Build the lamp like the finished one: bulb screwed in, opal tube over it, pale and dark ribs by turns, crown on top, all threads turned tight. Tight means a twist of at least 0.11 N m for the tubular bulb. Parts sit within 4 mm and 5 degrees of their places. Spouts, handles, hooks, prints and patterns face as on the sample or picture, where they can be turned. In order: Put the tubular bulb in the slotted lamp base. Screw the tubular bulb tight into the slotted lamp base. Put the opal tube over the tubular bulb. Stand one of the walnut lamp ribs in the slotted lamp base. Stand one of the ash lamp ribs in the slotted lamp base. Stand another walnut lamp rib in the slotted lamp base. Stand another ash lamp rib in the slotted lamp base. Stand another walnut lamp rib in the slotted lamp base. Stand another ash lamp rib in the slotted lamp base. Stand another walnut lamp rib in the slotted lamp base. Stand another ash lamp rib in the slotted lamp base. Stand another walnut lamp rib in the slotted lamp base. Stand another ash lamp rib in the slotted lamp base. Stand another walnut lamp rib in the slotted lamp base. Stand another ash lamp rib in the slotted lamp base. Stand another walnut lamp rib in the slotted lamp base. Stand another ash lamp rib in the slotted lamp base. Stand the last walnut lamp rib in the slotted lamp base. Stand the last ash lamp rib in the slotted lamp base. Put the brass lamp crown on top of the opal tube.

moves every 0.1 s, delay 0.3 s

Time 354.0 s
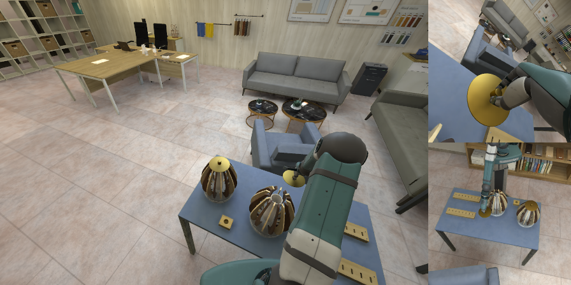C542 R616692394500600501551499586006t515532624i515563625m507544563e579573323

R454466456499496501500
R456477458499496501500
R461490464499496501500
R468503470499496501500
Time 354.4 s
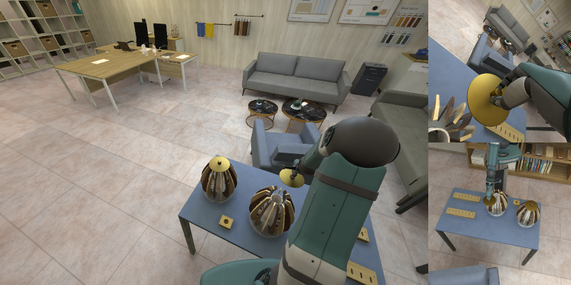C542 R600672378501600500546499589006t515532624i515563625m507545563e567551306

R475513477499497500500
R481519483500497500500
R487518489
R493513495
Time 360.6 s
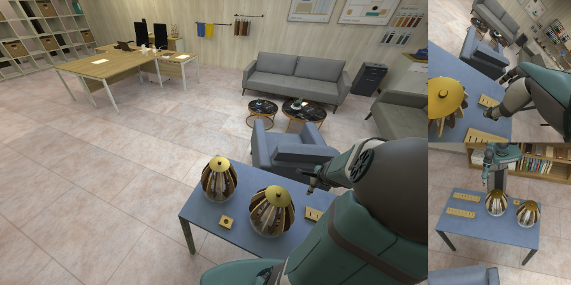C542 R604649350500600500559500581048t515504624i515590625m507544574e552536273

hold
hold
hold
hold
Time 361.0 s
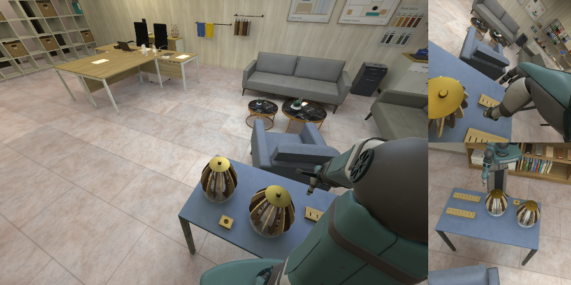C542 R604649350500600500559500581048t515504624i515590625m507544574e552536273

done
